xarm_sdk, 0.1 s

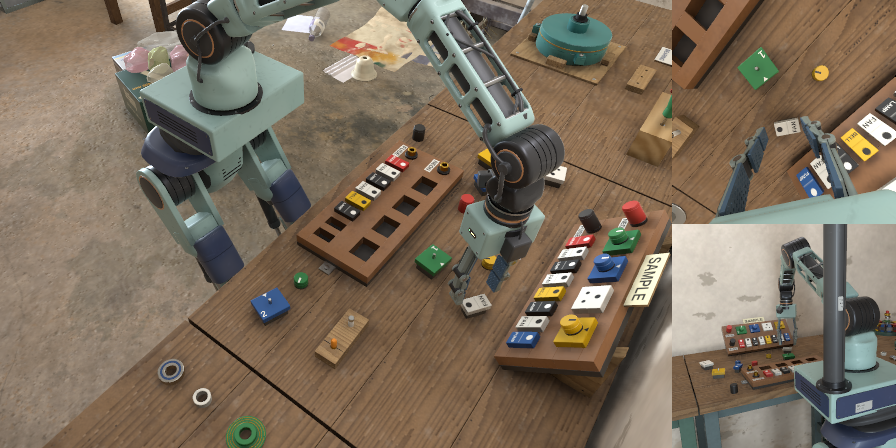R 648 -45 69, -1 0 -100, 51 86 -1, 60. Base. Camera 770 -602 777, -41 54 -74, 79 61 2
arm.set_servo_cartesian([647.8, -45.5, 68.8, -179.7, -0.8, 149.6])
arm.set_gripper_position(368)
base.move(0.0, 0.0, 0.0)

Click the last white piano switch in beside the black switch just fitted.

arm.set_servo_cartesian([656.2, -47.1, 63.8, -180.0, -0.3, 146.4])
base.move(-0.1, -0.2, 0.0)
